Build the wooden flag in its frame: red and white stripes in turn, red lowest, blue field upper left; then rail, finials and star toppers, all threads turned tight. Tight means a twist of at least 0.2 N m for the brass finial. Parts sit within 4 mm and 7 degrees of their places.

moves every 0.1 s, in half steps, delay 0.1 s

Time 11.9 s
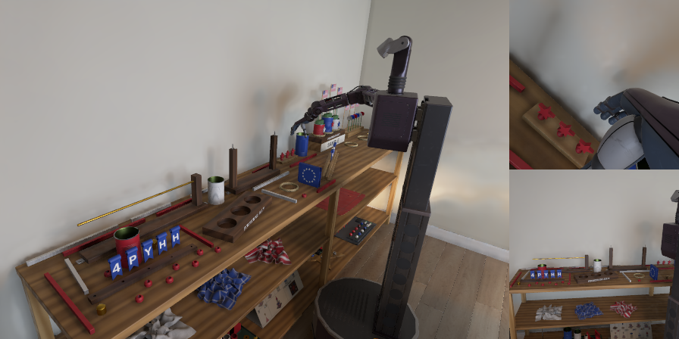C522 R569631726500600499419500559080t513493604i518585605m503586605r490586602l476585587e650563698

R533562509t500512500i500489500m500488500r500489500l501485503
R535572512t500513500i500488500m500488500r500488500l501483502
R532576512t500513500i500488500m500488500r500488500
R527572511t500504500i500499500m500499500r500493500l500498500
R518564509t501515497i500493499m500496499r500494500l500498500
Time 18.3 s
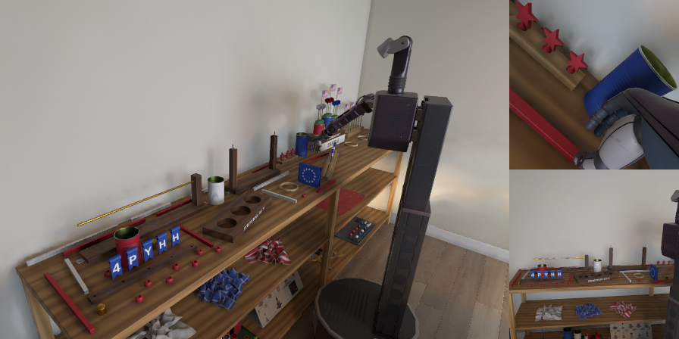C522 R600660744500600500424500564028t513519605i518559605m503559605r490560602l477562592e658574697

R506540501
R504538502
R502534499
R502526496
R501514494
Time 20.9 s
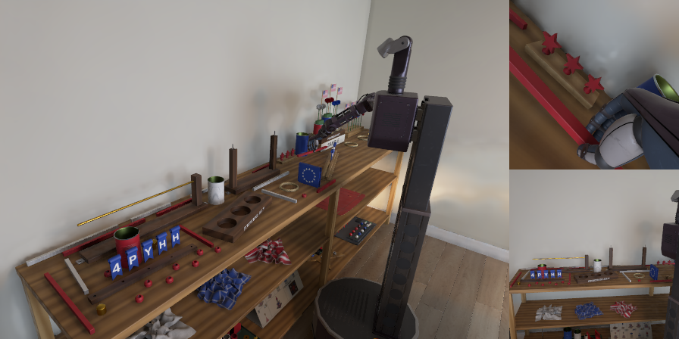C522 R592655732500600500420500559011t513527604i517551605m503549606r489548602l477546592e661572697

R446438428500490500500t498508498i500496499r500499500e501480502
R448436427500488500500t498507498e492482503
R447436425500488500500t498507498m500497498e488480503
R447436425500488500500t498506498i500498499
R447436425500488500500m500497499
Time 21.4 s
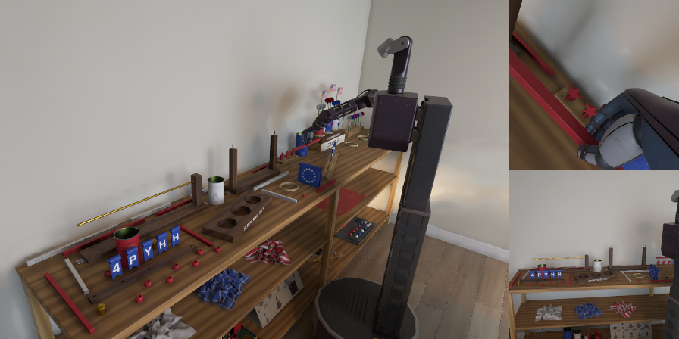C522 R578638713499600501414499551011t513526605i517551605m503549605r489548603l477546592e661567698

R446436423500488500500
R445436426500490500500t499510498i500495499m500496499r501498499
R444436424498490501500t499513497m500495498
R447436425498488501500i500494498
R447436425500488500500t499509497i500496499m501496498r500499499
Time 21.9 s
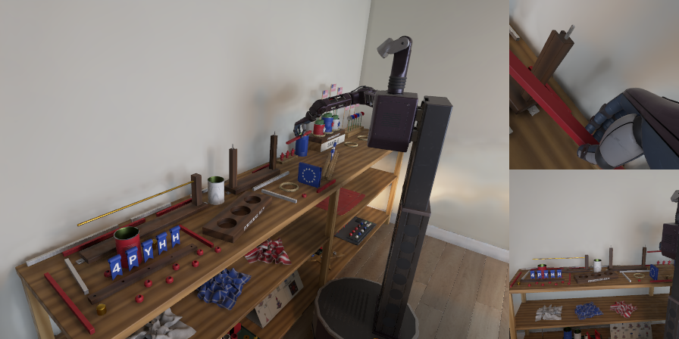C522 R563621694499600501409498542011t513527605i517551605m503549606r490548602l477546592e651564698

R450440430500490500500t498507498i500498499m501497498e445474494
R455446437500490500500t499505498e448470492
R462452444500492500500t499504499i500499500m500497499r500501500
R469460454500492500500
R479472469t499508498i500497499
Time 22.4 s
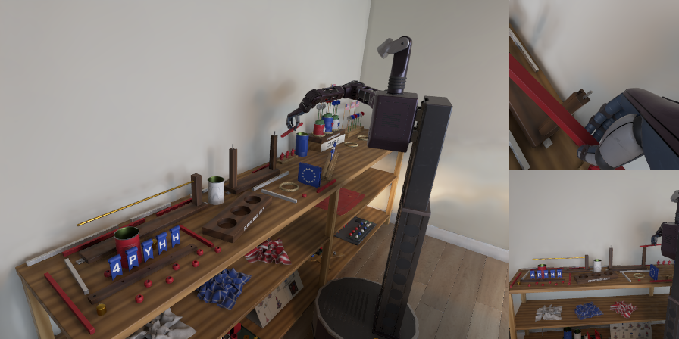C522 R551606677499600501406499534012t513526605i518551605m504549606r489549602l477546592e637557696

R492486484t499507498r500499500
R498496494t499506499i500498500r500499500
Rt499505499i500499500
hold
Rt500504499m500497499
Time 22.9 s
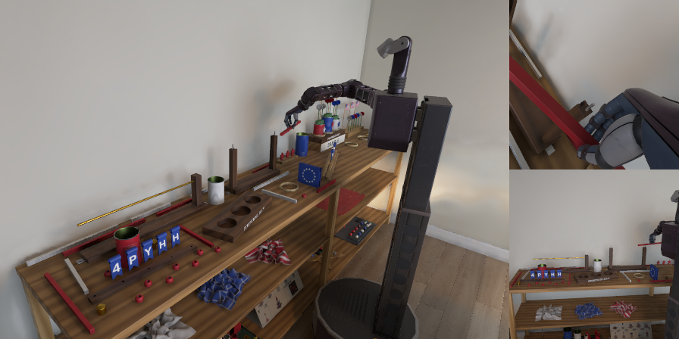C522 R549604674499600501405499533012t512526605i518551606m503549606r489549602l477546592e633556695

Rt500503499i500500499
R502498499m500498499
hold
Rt500505499i500498500
Rt500509497i500496499m500496498r500499500
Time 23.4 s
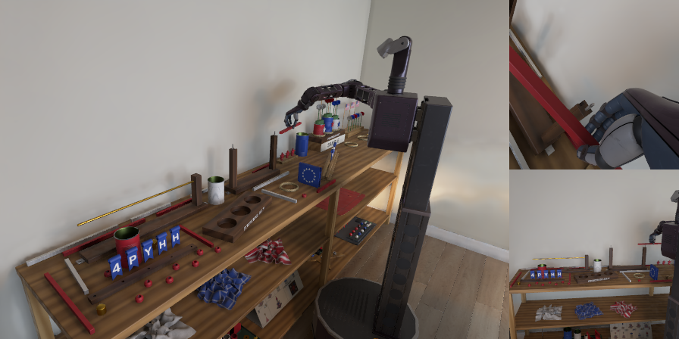C522 R549604674499600501405499533013t513526605i518552605m503549606r489548602l477546592e634556695

Rt500513496i500494498m500495498r500498499
Rt500511497i500495499
B501505498
Rt500511497i499494499 B502515494
Rt499510497i499495498 B504526489
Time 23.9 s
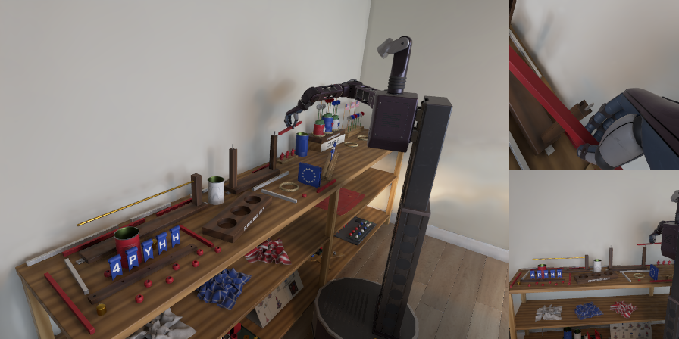C522 R549604674498600500406498533011t513527605i518551605m503549606r489548602l477546592e633556695

R495498489t499508498i500497499m501496499r501500500 B505535484
Rt499506498i500498499m501497498 B507544481
Rt499505499m500497499 B508552478
Rt498505499i500499500 B509557475
Rt499507498i500497499r499500500 B510562472
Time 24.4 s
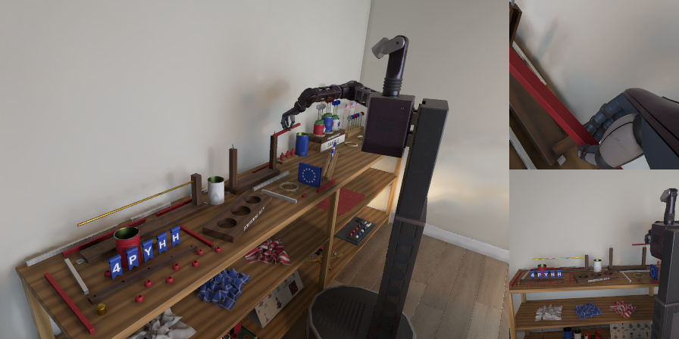C522 R543604661499600501408498539012t513526605i517551605m503549606r490548602l477546592e629556679

B510565472
Rt499505498i500498499 B511567471
Rt499504499i500499500 B511566471
Rt499506498i500498499m501497498 B510562473
Rt500510498i500496499m501496498r501499500 B509558475
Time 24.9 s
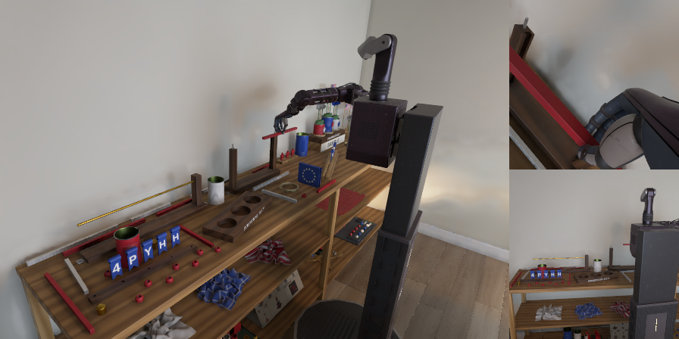C522 R532604643499600501413498549012t512526605i518551605m503549606r489548602l477546592e620556651

B509553477
Rt500513497i500494499m500495498 B508547479
Rt500511497r500498499 B506539483
Rt499508498i500496499r500499499 B504529487
Rt499506498i500498499m501496498 B502519491
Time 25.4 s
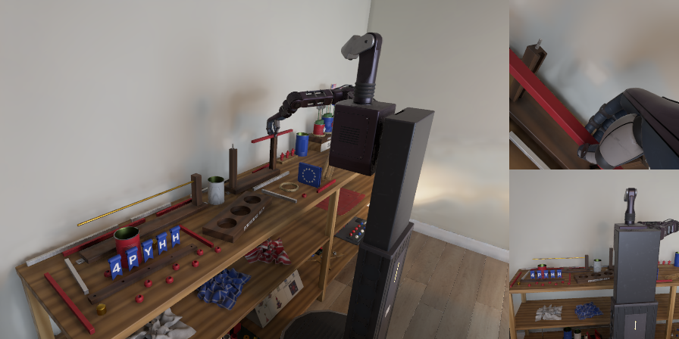C522 R522604631499600501417499556011t513527605i518551606m503549606r490548602l477546592e611556631

Rt499504498i500499499 B501508496
Rt499504499m500498499r500501500
hold
Rt500508498i500497499m500497499
Rt501512497i499496499
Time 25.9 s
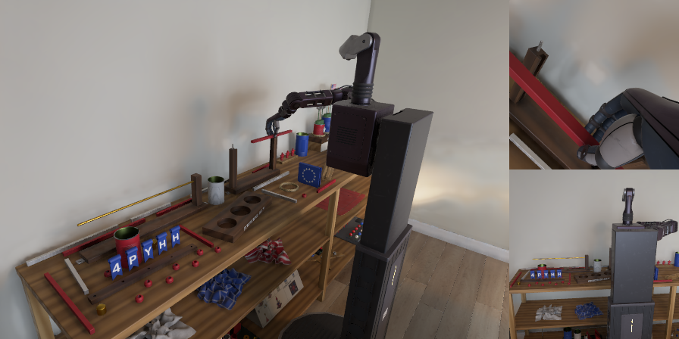C522 R522604630499600501418499557012t512526605i518551605m503549605r490549602l477546592e609556627

Rt500510497m500496498
Rm500495498
Rt500507498
Ri500496499
Rm501496498
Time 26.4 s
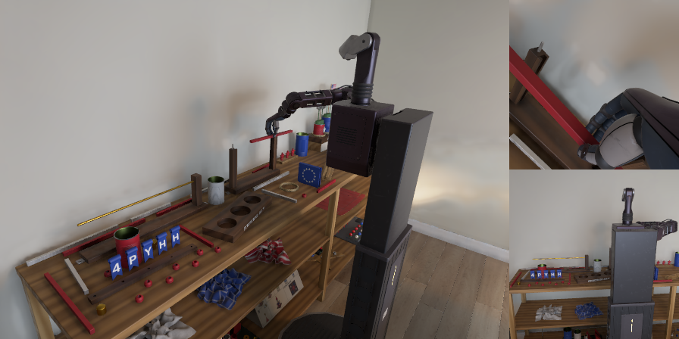C522 R522604630499600501418498557011t513527605i517551605m503549606r490549602l477546592e609556627

Rt500506498
R494500500i500497499
R484506510502498501500t500507498
R472512521t500510498i500496499
R459518530503498503500t500513496i500495498m500495498
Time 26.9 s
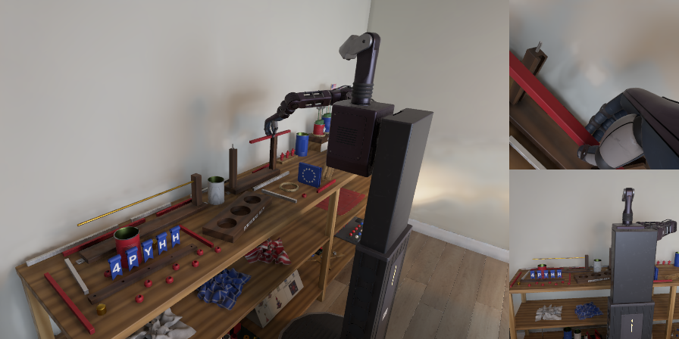C522 R520605632498600501417498556011t513526604i517551605m504549605r490549602l477546592e608556627

R453520534506496502500i500494498
R453520534506496502500t500511497i500495499
R457520532503496503500t500510497
R463518529503498503500t500509498
R469516524503498503500t500508498i500497499m500495498
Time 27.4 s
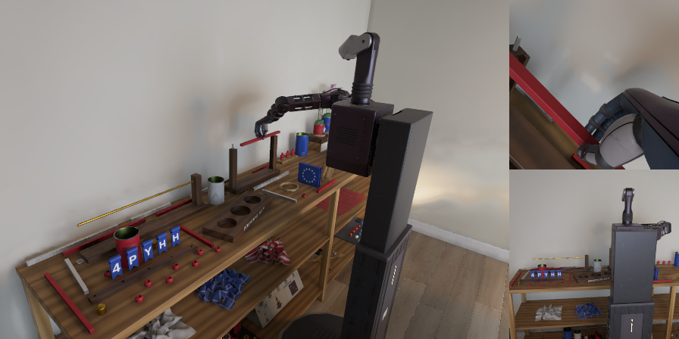C522 R508611641497600504415495553011t513527605i518551605m504549605r490549602l477546592e597560627

R476512516t500506498m500496498
R484508510t499505498i500499499e483500496
R492502504502500501500t500504499m500497499
Rt500506499i500498500
Rt500511497i500495499m500496498
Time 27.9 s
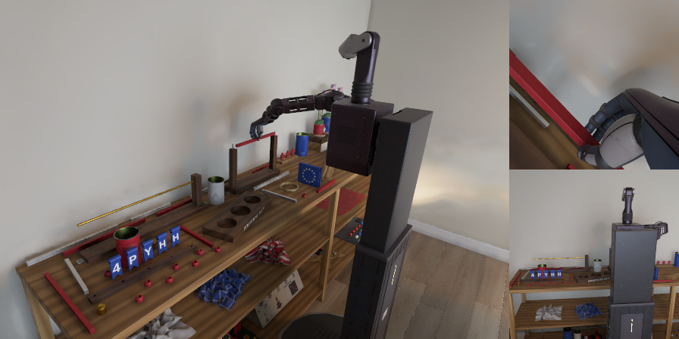C522 R503613645496600505415494553012t513526605i518551605m503549605r490549602l477546592e592561626

Rt501514496i499494498m500494498
Rt500511497i499495498m500495498
Rt500508498i500497499
R500502497t500506498m501496498
R500508497500502503500i500498499
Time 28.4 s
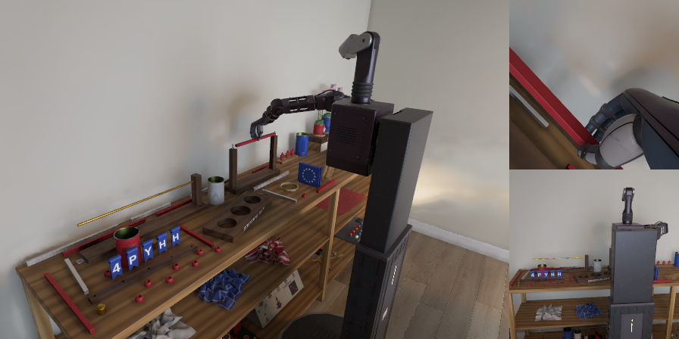C522 R503613645496600505415494553011t513527605i518551605m503549606r490549602l477546592e592561626

R500510497500504503500t500505498
R503510497500504503500t500507498i500497499
R501506496t500511497i500495499m500495498
Rt501516495i500492498m500494497r500499500
R500500497t501518494m500493497
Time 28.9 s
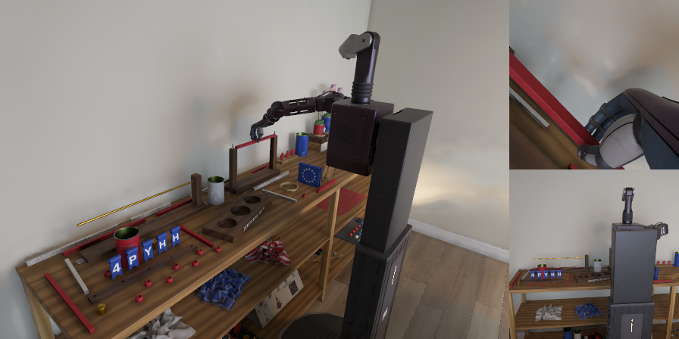C522 R503616645494600505417492555011t513526604i518551605m504549605r490549602l477546592e592563626

Rt501515495
Rt500512497i499494498m500495498
Rt500505499i500498499m500498499
Rt500499500i500501500m500501500r500501500l500501500
Rt500497500i500503500m500503500r500503500l500503500
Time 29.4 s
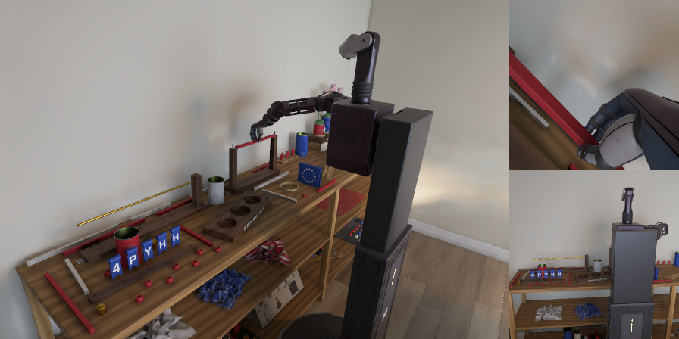C522 R503616645494600505417492555012t513526605i518551605m503549605r490549602l477546592e592563626

Rt500496500i500505500m500505500r500505500l500505500
Rt500489500i500510500m500512500r500512500l499514500
Rt500492500r500509500l500515500
Rt500495500r500508500
hold
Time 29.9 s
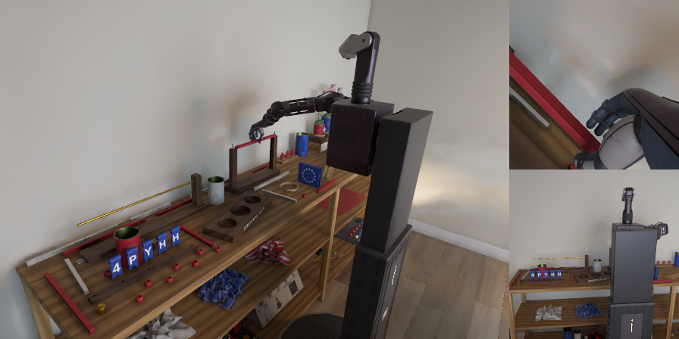C522 R503616645494600505417492555032t513516605i518561605m503561606r490560602l476561592e592563626

Rr500502500
Ri499500500
R502490494t500501500
R508478491
R516472485
R524472478
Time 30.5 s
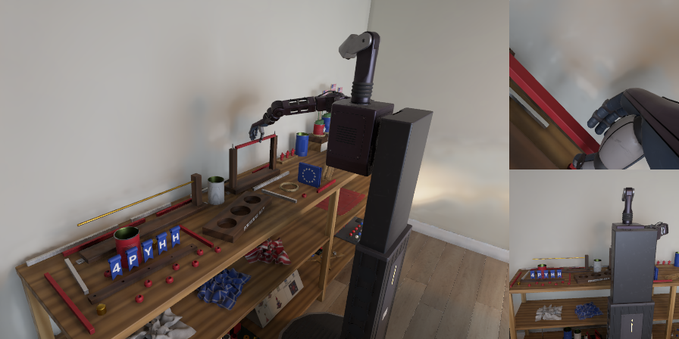C522 R504614645494600505417492555033t513516605i517562605m503563606r490563602l477564592e593562626

R530482473502500504500
R532494472505502510500
R525500477511502515500
R514502486513500519500
R506504492515500523500
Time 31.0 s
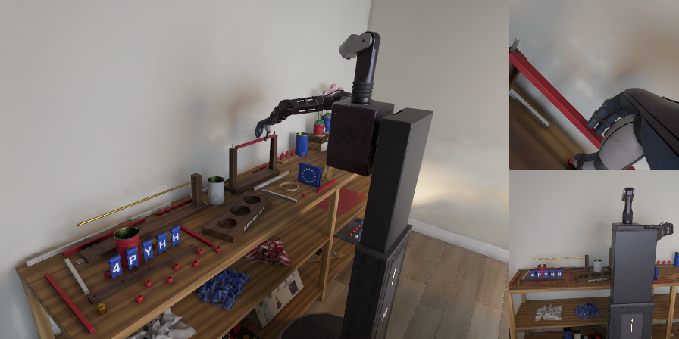C522 R510610639487599510418484555033t513517605i517562605m503563606r490563602l477564592e602562627

R504508495518502525500
R502508494518502528500e530530499
R504508493519502530500e528532498
R505508494521502531500
R504508495521502531500
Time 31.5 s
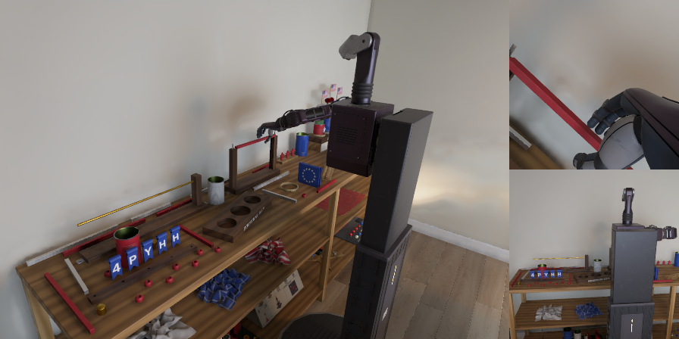C522 R511612639465590525426457551033t513517605i517562605m503563606r490563602l477564592e610570627

R504508495522502529500
R502508494522502529500
R501508496523500532500
R501510496523500532500
R501510496522502529500
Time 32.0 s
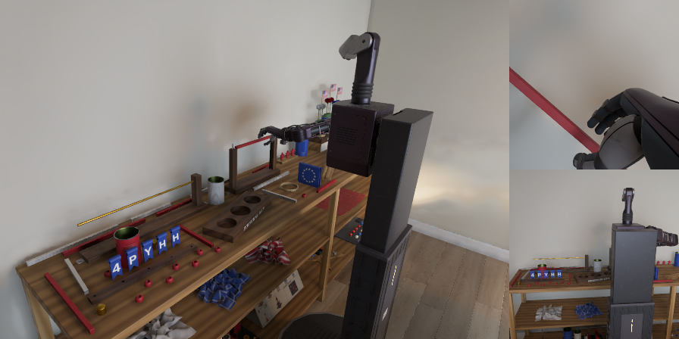C522 R511614639442570542443429541033t513517605i517562605m503563606r490563602l477564592e614582624

R501508496522502529500e495538488
R501508496521502528500e493532489
R501508496521502525500
R501508496519502524500
R500506497517500523500
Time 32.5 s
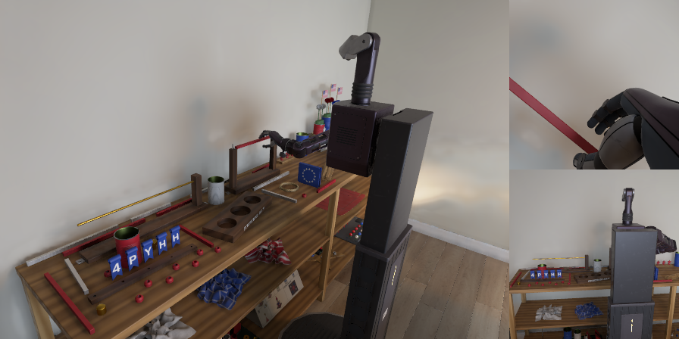C522 R512615638428544554465410526033t513517605i517562605m503563606r490563602l477564592e613592621

R500506497514500520500
R497506497514502517500
R492504504513502516500
R487504510510502513500
R480504514506500508500e478520489
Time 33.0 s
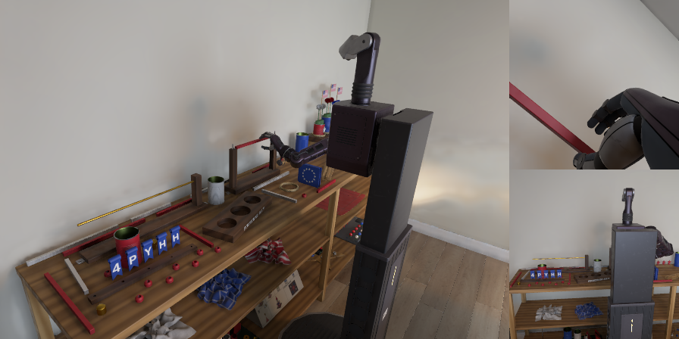C522 R511616639422522559482403513033t513517605i517562605m503563606r490563602l477564592e609599618

R476502516503500503500e479514490
R479498516
R481496513
R489498507
hold
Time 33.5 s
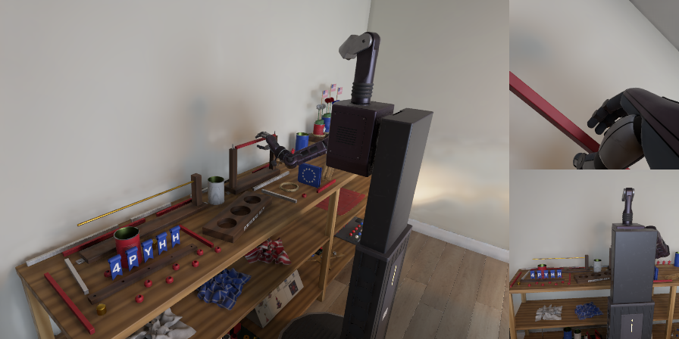C522 R505617643422518560486402511033t513517605i517562605m503563606r490563602l477564592e603602616

hold
R500498497
hold
Rt500510500i500491500m500490500r500491500l500492500
Rt500513500i500488500m500487500r500488500l500489500
Rt500509500i500491500m500491500r500491500
Rt501509498i500495499m500497499r500494500l500494499
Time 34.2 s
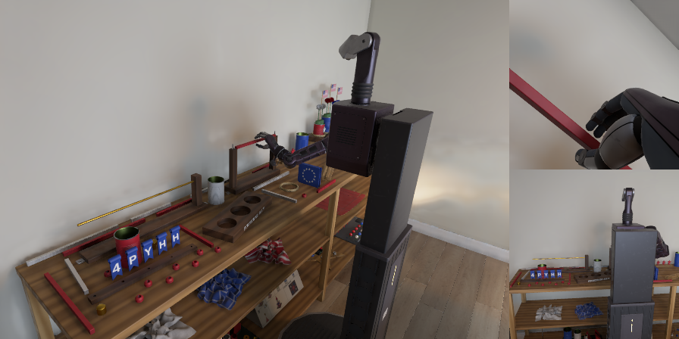C522 R505617644422518560486402511018t513524605i517555606m503555606r490556602l477557592e603602616

Rt500502500i500497500m500497500r500498500
Rt500507498i500495499m500497499r500494500l500494500
Rt502517493i500490496m501494497
Rt503524489i500488495m501493497r500496499
R500498497t502520492i499490496m500495498r501495498
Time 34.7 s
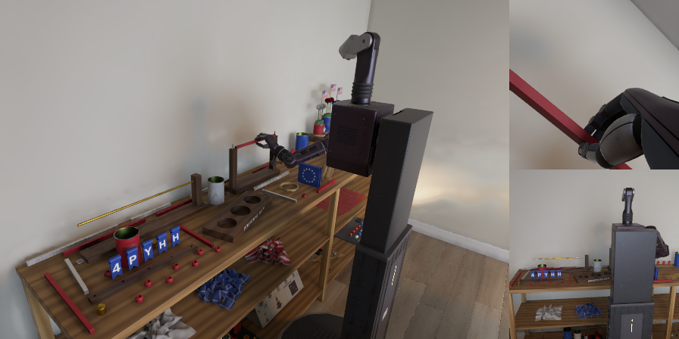C522 R505617644422518560486402511008t513529604i518550605m503550605r489549603l476548592e603602616

R500490497t502518492
R500482497t502517493i499491497
R500480497497500497500t501515494i500492497r500496498
R500482497494500492500t501514495m501496498
R503486497493500489500t501513495
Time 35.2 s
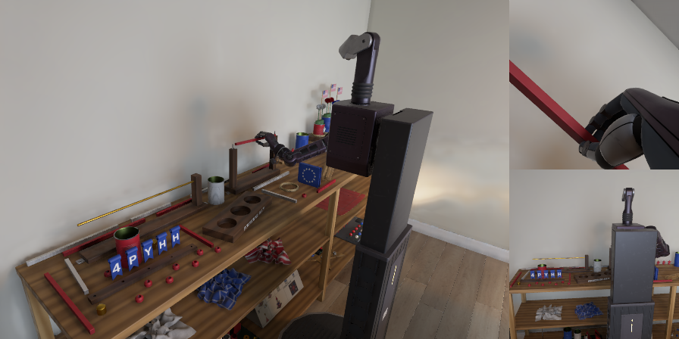C522 R505614644422519559485402511007t513530604i517550605m503550605r490549603l477547592e604601617

R503490497492500488500t500513495i500492497r500498499
R503494497489500488500m500497499
R501494496489500485500t500514495i500491497
R502494494489500482500t500516494m500496498
R502494494487500481500
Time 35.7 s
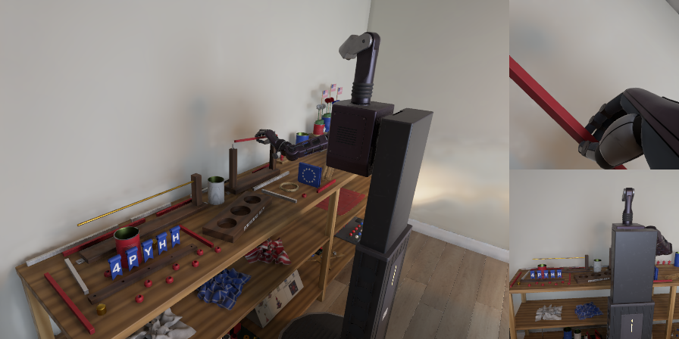C522 R505612644425533557474406520007t514530604i518550605m503550605r489548602l477547592e608597619

R501494496484500481500t499515494r501498499
R501494496484500479500
R502494494483500477500
R504492495484500476500
R501492496482498475500e503458515
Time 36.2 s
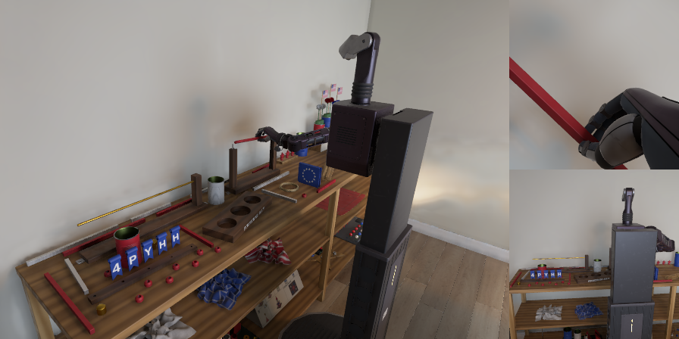C522 R506612643433554551457416533007t514530604i518550605m503550605r490548602l477547592e611591622

R501494496479498472500
R501494496478500471500
R502492494478500471500
R502492494478500471500
R501494496478500471500
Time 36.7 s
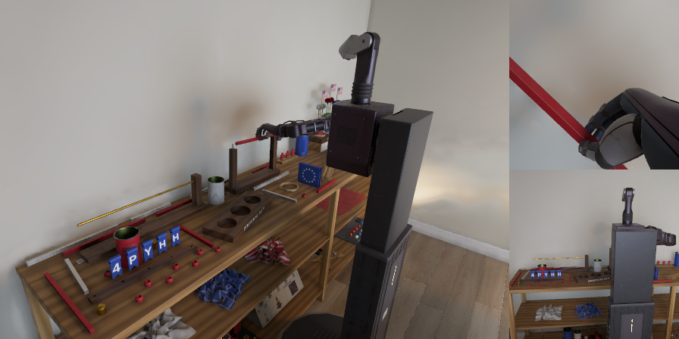C522 R507611642450578538438437546007t514530604i518550605m503550605r490548602l477547592e610580625

R501494496477500468500
R501494496477500468500
R501496496478500471500e478454505
R501494496479500475500
R501494496483500477500t498514495i499490497
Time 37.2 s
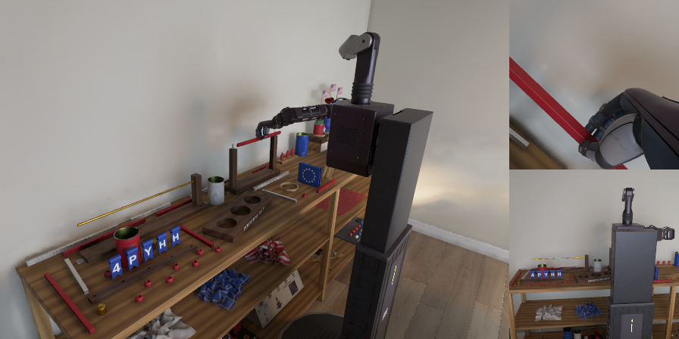C522 R508611641474594520424467556007t514530604i518550605m503550605r490548602l477547592e605569627

R501496496486500480500
R501496496489500482500
R500496497492500488500
Rt499512496i500492497m500497499r500499499
hold
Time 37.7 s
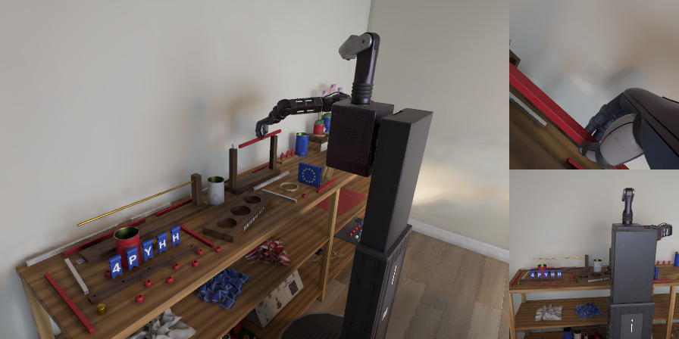C522 R509610640490599508420488559007t513530604i517550605m503549605r490548602l477547592e600564627

Rt499511496i500493497m500498499
Rt499511496r500499500
R497498500
R485498511500500503500t499513495i500492497m500497499
R475498521499500504500t500516494i500491497m500496499r500497499
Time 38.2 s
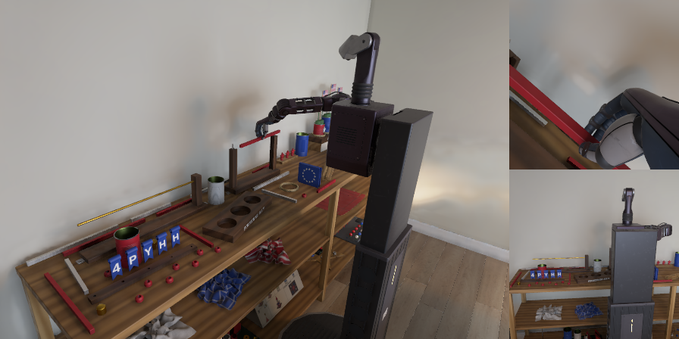C522 R509610641491599508420488559008t513530604i518550605m503550605r490549602l477547592e599563627

R471500525499500504500t500517493i499490496
R472504524m501495498l500499500
R477506517500500503500t500516494
R485504511r501497499
hold
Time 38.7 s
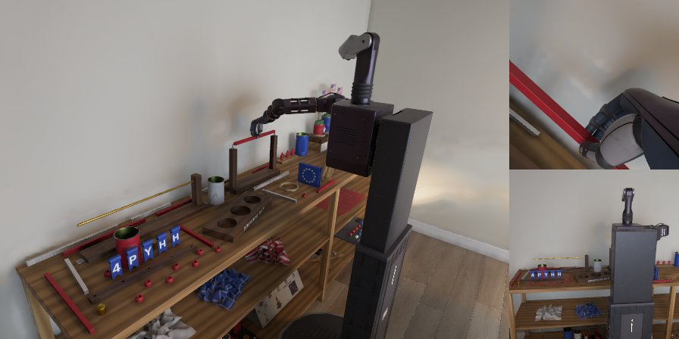C522 R502611647488599507420486559007t513530604i517550605m504550605r489549602l476546592e593565626

R498498499
Rt500515495i500490497
hold
R501502496505500504500t500514495
R501510496511498512500t500513496i500491497m500496499r500498499
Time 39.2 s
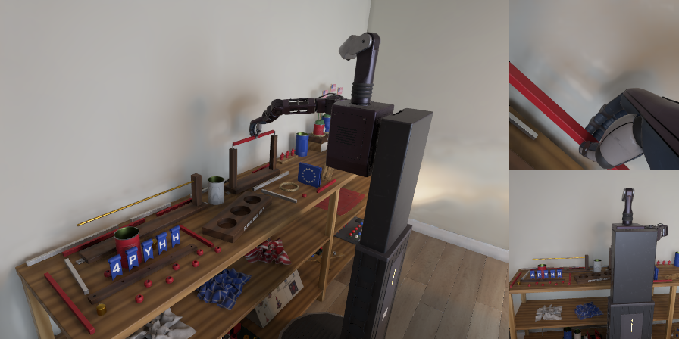C522 R501611648487599507421486559007t513530604i517550605m504550605r490549602l476546592e592565626

R502516494514494514500t499511496i500492497m500497499
R502516494511496509500t499510497i500493498
R500510494t499509497i500494498m500498499r500499499
R496506492t499508497i500495498
R496502492t499507498
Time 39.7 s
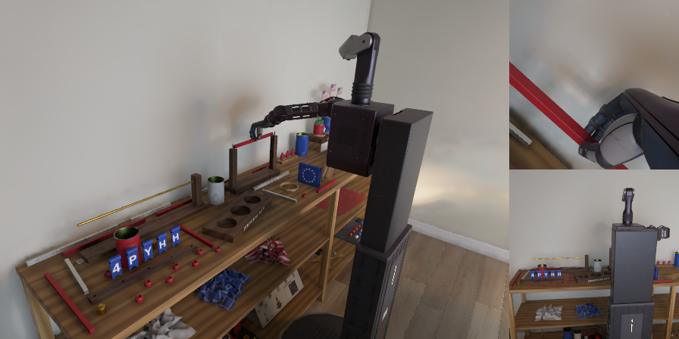C522 R501615648479597514421475556008t513529604i517550605m504550605r490549602l476546592e595569626

R496502492499500502500r501500500
R498502493t500510497i500494498
R501502493t501513496
R502504491497500500500t502513496i500493498m500497499r499500500
R504504493
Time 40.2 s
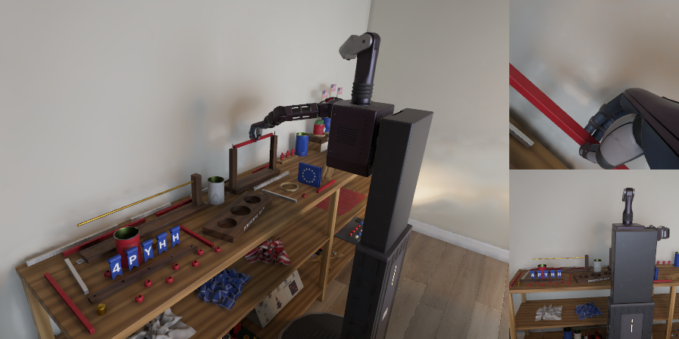C522 R500615647479597514421475556008t512529604i518549605m504550605r491549601l476546592e595570626

R505502494t502511497
R505502497
R504502498t501509497i499493498
R504500495498498499500t501508497i499494498m500497499
R505500494495500493500t501506498i499495498m500498499
